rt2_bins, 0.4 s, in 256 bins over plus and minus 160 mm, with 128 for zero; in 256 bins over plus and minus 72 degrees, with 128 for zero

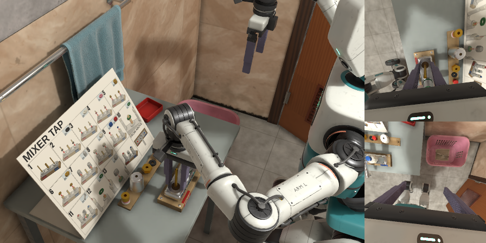R 389 -86 269, 0 0 -100, 0 -100 0, 128. L 444 353 74, 0 0 -100, 100 4 0, 35. Camera 167 950 942, 30 -66 -69, -89 -45 4

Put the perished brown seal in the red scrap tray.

0 128 128 128 128 128 128 0 128 128 121 128 128 128 254
